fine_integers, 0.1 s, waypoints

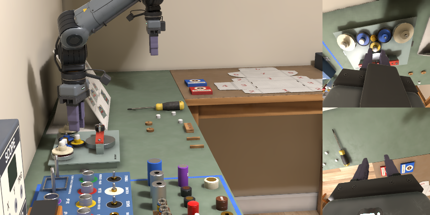R 144 -229 182, 0 0 -100, 1 -100 0, 46. L 400 375 83, 0 0 -100, -33 -94 0, 24. Base. Camera 267 1793 526, -7 -96 -27, -100 8 -2
14370,-22894,18249,31395,181,-54,4580,40020,37491,8307,-30960,5313,-43,2391,0,0,0

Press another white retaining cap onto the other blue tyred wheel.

14367,-22937,18185,31402,16,-51,4580,37463,34384,9808,-30923,5413,4,2691,34,-47,0
